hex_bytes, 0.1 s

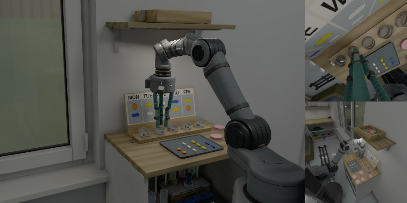R 45 393 1175, 0 100 0, 80 0 59, 23. Base. Camera 1253, 1 25 97, 100 -2 0

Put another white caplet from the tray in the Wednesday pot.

7098347F8800800800D1B800800800
